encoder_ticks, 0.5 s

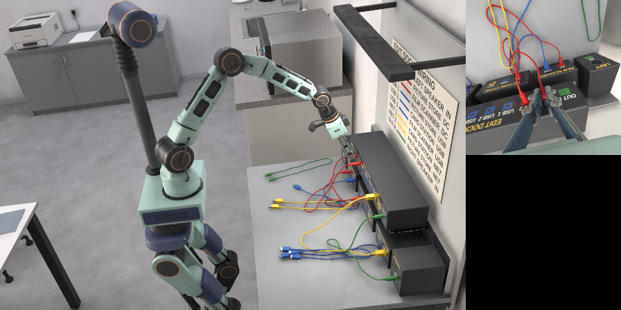R joints -30 40 -22 91 17 31 2, 662 138 186, 38 1 -92, -1 100 0, 11. Torso joints 397. Base. Camera 313 -1231 1160, -6 83 -55, 99 -2 -13
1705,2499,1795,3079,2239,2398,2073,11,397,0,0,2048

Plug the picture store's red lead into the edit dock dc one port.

1705,2500,1795,3079,2239,2397,2073,22,397,0,0,2048
